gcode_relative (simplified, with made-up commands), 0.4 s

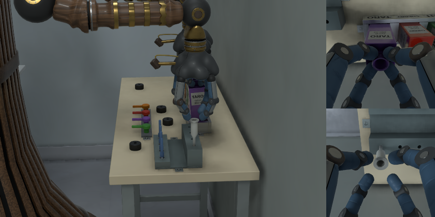R 595 -397 164, 0 0 -100, 71 70 0, 41, tips 0 -30 178, 30 0 179, 0 30 179, -30 0 179. L 626 -135 182, 9 10 -99, -71 71 1, 20, tips 0 20 178, 20 0 178, 0 -20 178, -20 0 178. Base. Camera 458 -1734 656, 3 94 -34, 100 -4 -1

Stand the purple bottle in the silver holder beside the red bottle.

T1 G91 G1 X0.0 Y0.4 Z-7.7 A0.0 B0.0 C0.0 S40.6
T2 G91 G1 X-0.1 Y0.2 Z-3.5 A-1.2 B1.3 C-0.2 S5.5
